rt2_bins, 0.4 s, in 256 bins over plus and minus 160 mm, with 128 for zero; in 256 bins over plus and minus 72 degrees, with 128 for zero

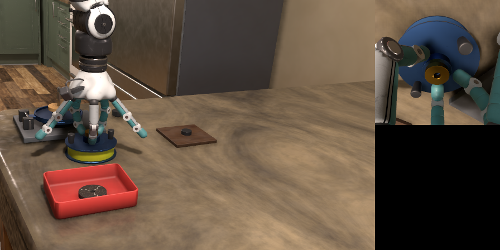R 473 -37 49, 0 0 -100, 51 86 0, 44, tips 0 -29 146, 109 -35 133, 17 24 146, -18 26 146, -112 -37 130. Base. Camera -59 -788 421, 71 62 -34, 68 -72 10

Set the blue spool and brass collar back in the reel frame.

0 128 128 128 128 128 128 187 128 131 128 128 128 128 127 125 128 131 125 127 128 128 128 128 128 128
